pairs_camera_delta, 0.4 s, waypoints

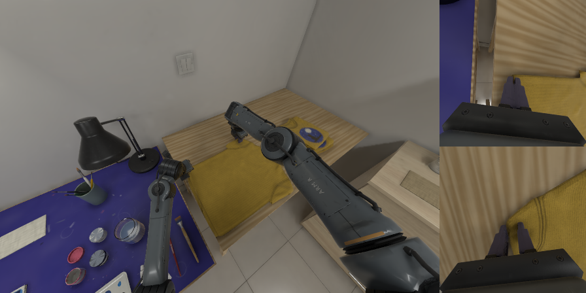R 115 -46 890, 9 46 88, 55 72 -43, 23. L -163 119 736, 6 18 98, 86 -51 4, 3. Base. Head -30 50. Camera 671, 0 -64 -76

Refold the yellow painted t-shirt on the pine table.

R: position x=+3 y=+8 z=+1 rotation rx=+0.9 ry=+0.1 rz=-0.1 grip=-9 | L: position x=+0 y=+1 z=-1 rotation rx=-0.1 ry=+0.0 rz=+0.0 grip=+1
